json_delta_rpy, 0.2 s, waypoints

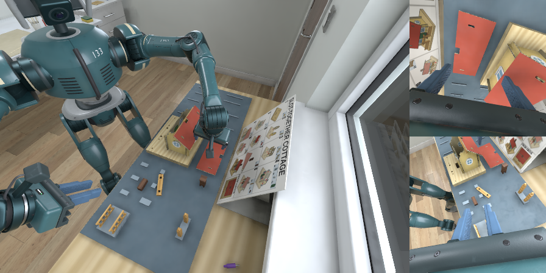R 537 -149 250, -18 69 -70, 97 26 1, 26. L 539 243 132, -26 23 -94, -85 -52 11, 98. Base. Camera 844 -77 679, -47 45 -76, 65 76 5

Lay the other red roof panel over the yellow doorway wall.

{"right": {"position": {"x": 0.1, "y": 0.5, "z": 0.0}}, "left": {"position": {"x": 10.6, "y": -0.4, "z": -37.4}, "rotation": {"roll": 8.1, "pitch": -1.0, "yaw": -3.6}}}
